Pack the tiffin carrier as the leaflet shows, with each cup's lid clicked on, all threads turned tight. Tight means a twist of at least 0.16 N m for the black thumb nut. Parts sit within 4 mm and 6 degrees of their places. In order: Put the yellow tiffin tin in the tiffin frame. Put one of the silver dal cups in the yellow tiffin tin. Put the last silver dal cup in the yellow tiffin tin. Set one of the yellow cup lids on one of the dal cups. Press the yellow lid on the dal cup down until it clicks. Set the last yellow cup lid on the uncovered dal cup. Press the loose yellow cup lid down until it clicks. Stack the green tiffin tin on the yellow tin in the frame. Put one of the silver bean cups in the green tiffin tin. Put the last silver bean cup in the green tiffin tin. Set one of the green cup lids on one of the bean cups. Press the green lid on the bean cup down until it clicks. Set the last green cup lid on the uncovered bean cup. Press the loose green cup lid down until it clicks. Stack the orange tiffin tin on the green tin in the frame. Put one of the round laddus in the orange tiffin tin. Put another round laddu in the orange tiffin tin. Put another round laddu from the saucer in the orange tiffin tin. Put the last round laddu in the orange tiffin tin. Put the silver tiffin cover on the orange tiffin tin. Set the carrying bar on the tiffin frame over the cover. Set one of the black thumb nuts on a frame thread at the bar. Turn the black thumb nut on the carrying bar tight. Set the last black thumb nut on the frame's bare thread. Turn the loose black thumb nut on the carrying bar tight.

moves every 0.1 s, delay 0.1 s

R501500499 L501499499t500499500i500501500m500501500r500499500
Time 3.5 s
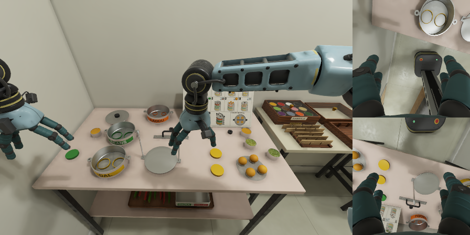C538 R510587328500600500403500475112t519434631i519566631m481566631r481434631e579520297 L400579318500600500597500525112t519566631i519434631m481434631r481566631e380536245 E486538

R506500500 L503504500500498500500t500488500i500512500m500512500r500488500
R514502503 L505510503501494500500
R528503507 L510521506503487500500t500489500i500511500m500511500r500489500
R542506511 L514530510504478500500t500489500i500511500m500511500r500489500
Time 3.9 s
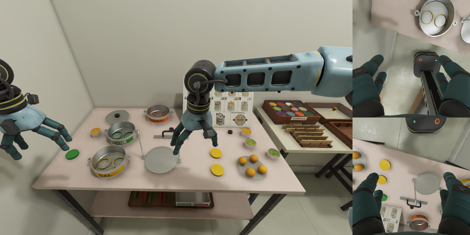C538 R512587329500600500403500475112t519434631i519566631m481566631r481434631e580520297 L401580318500600500596500528095t519555631i519444631m481444631r481556631e380536245 E486538

R554508513 L518536513506470500500t500489500i500511500m500511500r500489500
R562511516e542527484 L520539514507464499500t500489500i500511500m500511500r500489500
R563513516e540530484 L519539514508460498500t500489500i500511500m500511500r500489500
R559514515e536532484 L518539512508459496500t500489500i500511500m500511500r500489500
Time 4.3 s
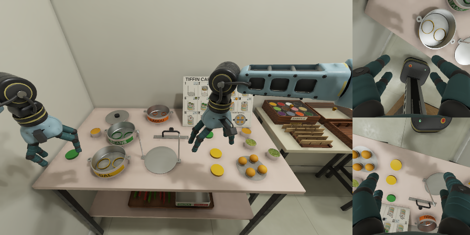C538 R531591334499600500403499475112t519434631i519566631m481566631r481434631e595528291 L407594324499600507578496563067t519541631i519457631m481457631r481543631e380540248 E486538

R547511511e526528488 L517538512508459495500t500489500i500511500m500511500r500489500
R533508507e516520492 L517538512508459495500t500488500i500511500m500511500r500489500
R519498504e508508495 L517539512508459494500t500488500i500512500m500512500r500488500
R509488501 L518541513508459493500t500487500i500512500m500512500r500488500
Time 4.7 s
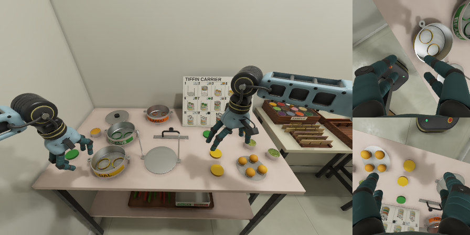C538 R544594337499600500403499475112t519434631i519566631m481566631r481434631e602536287 L413607328499599515541487590040t519526632i519470632m481470632r481530632e381544251 E486538

R503484500 L518543513508461493500t500494499i500513499m500513499r500487499
R500488499 L518544513508464493500t500495499i500506499m500506499r500494499
R500494499 L515540511506473494500t500497500i500506500m500506500r500494500
L511533508504483496500t500491497i500512496m500512496r500488496
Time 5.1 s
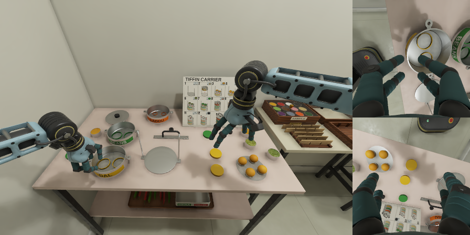C538 R545590338500600500403500475112t519434631i519566631m481566631r481434631e602535287 L418619332498598522504478598023t519519631i519480631m481480631r481520631e383548254 E486538

L507522505t500499500i500502500m500502500r500498500
L504512502t500490496i500516494m500516494r500485494
L501505500501499500500t500503502i500497502m500497502r500503502
Lr500504502
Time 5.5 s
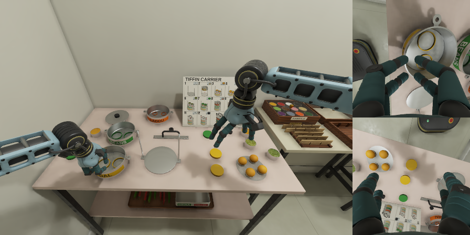C538 R545590338500600500403500475112t519434631i519566631m481566631r481434631e602535287 L420627334498597524493476597004t519511629i519491628m481491628r481510628e385552257 E486538

Lt500506502i500492503m500492503
hold
L500499499
hold
R500499498 L500498498
hold
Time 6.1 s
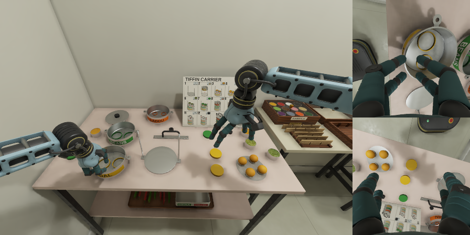C538 R545590338500600500403500475112t519434631i519566631m481566631r481434631e602535287 L420627334498597524493476597017t519517631i519483631m481483631r481517631e385552257 E486538

hold
hold
L500500498
L501505498
L502512497
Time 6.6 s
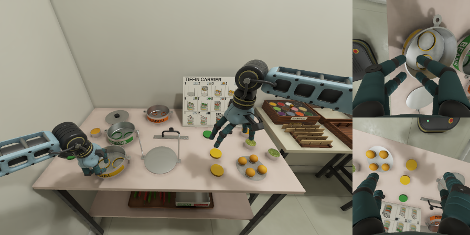C538 R545590337500600500403500475112t519434631i519566631m481566631r481434631e602535287 L420627334498597524493476597017t519517631i519483631m481483631r481517631e384552257 E486538

L502519496e504505505
L502524496
L502525497
L501523498
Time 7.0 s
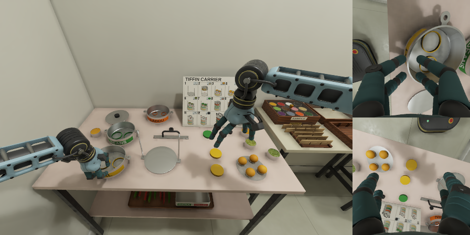C538 R545590337500600500403500475112t519434631i519566631m481566631r481434631e602535287 L421634333498597524493476597017t519517631i519483631m481483631r481517631e385554258 E486538

L500518499
L500514499
L500509498
hold
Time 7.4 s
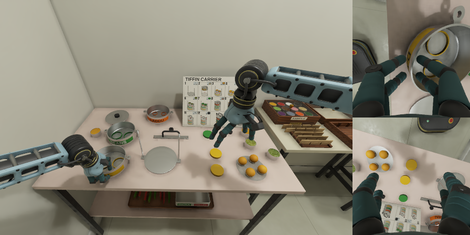C538 R545590337500600500403500475112t519434631i519566631m481566631r481434631e602535287 L421639333498597524493476597017t519517631i519483631m481483631r481517631e386556259 E486538

hold
L500500499t500496500i500505500m500505500r500495500
hold
Lt500496500i500506500m500506500r500494500
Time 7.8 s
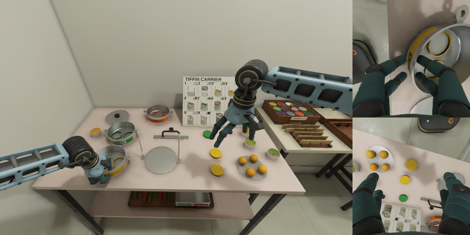C538 R545590337500600500403500475112t519434631i519566631m481566631r481434631e602535287 L421640333498597524493476597014t519515631i519485631m481485631r481515631e386556259 E486538

Lt500496500i500506500m500506500r500494500
Lt500496500i500505500m500505500r500494500
Lt500496500i500506500m500506500r500494500
Lt500495500i500505500m500505500r500499500
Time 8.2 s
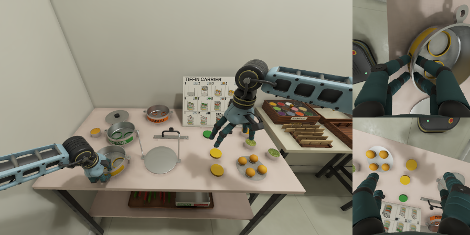C538 R545590337500600500403500475112t519434631i519566631m481566631r481434631e602535287 L421640333498597524493476597001t519510631i519492631m481492631r481509632e386556259 E486538

Lt500495500i500501499m500501499
Lt500493497i500512494m500512494r500486494
Lt500480487i500532478m500532478r500466477
Lt500470477i500544459m500544459r500455458
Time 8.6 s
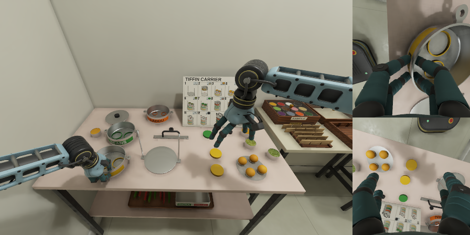C538 R545590337500600500403500475112t519434631i519566631m481566631r481434631e602535287 L421640333498597524493476597000t519507631i519493631m481493631r481507632e386556259 E486538

Lt500468474i500545453m500545453r500454452
Lt500469475i500544454m500544454
Li500544455m500544455
Li500544456
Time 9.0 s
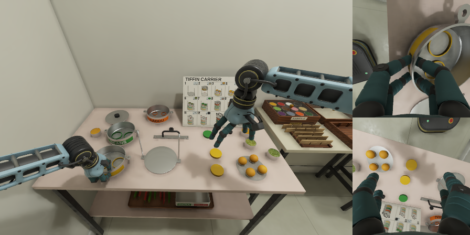C538 R545590337500600500403500475112t519434631i519566631m481566631r481434631e602535286 L421640333498597524493476597000t518507630i519495630m481495630r481506631e386556259 E486538

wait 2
L500490499
L500480499
L500464499500501500500
R500499498 L501451499
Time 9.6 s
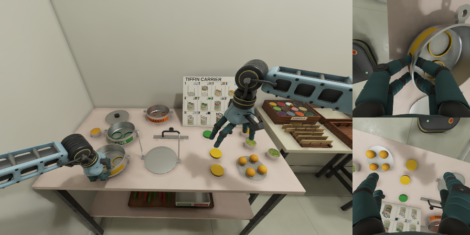C538 R545590337500600500403500475112t519434631i519566631m481566631r481434631e602535286 L421635333498597524493476597000t518507630i519495630m481495630r481506631e385554258 E486538

L503440499500502500500
L506433499501503500500
L510430500501503500500e501472497
L515430501501504500500e505473501
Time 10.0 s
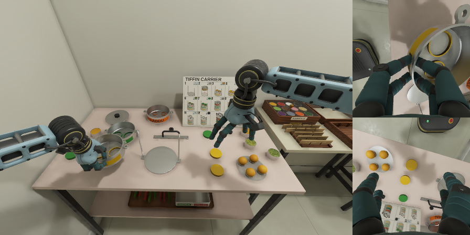C538 R545590337500600500403500475112t519434631i519566631m481566631r481434631e602535286 L422618333499597524496476597000t518507630i519495630m481495630r481506631e384549256 E486538

R500499499 L522434502500504500500e510474506
L528440502500504499500e514476510
L535449503500504499500
L541458504500504499500
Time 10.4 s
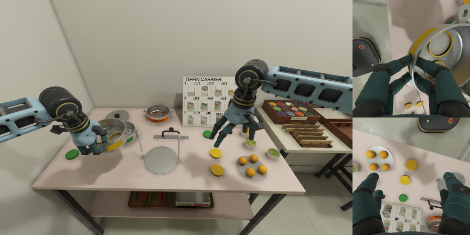C538 R545589337500600500403500475112t519434631i519566631m481566631r481434631e602535286 L431595334501597524500476597000t518507629i519495630m481495630r481506631e387538257 E486538

L548468505500504500500
L554477506501504500500
L561485506501504500500
L565491506501504499500
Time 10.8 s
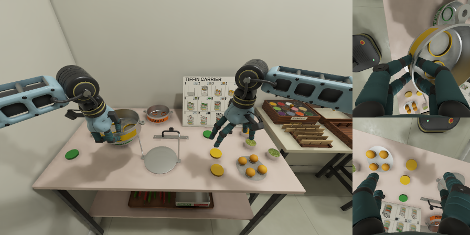C538 R545589337500600500403500475112t519434631i519566631m481566631r481434631e602535286 L447586337501597524504476597000t518507629i519495630m481495630r481506631e397534265 E486538

L567496507501504499500
L565499507501504499500
L556503505
L544506503501502499500
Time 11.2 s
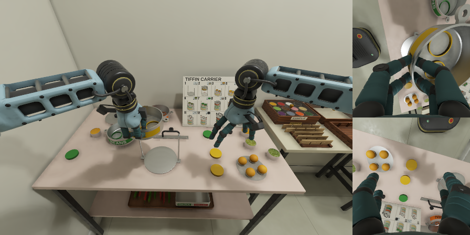C538 R545589337500600500403500475112t519434631i519566631m481566631r481434631e602535286 L468586339503597523508477597000t518507629i519495630m481495630r481506631e411533273 E486538

L527511501
L513514500t501469476i500543457m500543456r500454451
L504512500
hold
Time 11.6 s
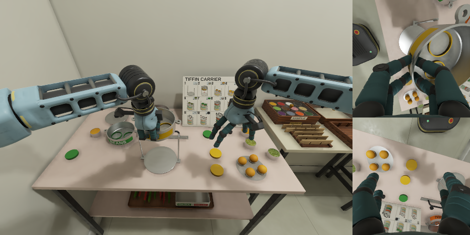C538 R545589337500600500403500475112t519434631i519566631m481566631r481434631e602535286 L476590340503597523509477597000t518507630i519495630m481495630r481506631e416535276 E486538

hold
hold
hold
hold
hold
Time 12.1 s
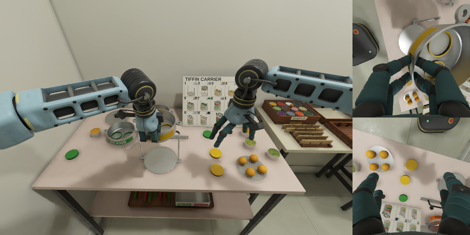C538 R545589337500600500403500475112t519434631i519566631m481566631r481434631e602535286 L476591340504597523509476597000t519507630i519495630m481495630r481506631e416536276 E486538

L499499498501500500500
L498499498
hold
hold
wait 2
